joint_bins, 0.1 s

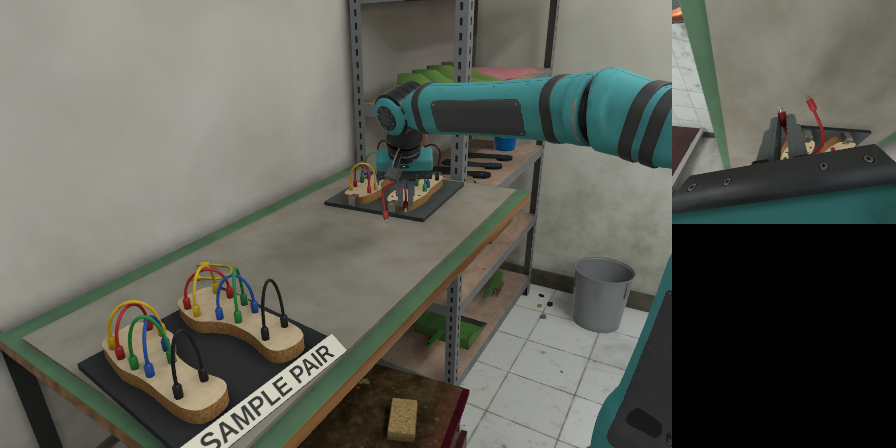R joints 19 -13 109 -15 70 47, 534 -222 105, 15 -31 -94, 89 45 -1, 10. Camera 47 670 490, 56 -73 -39, -81 -58 -6

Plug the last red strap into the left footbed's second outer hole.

133 131 127 121 116 127 0
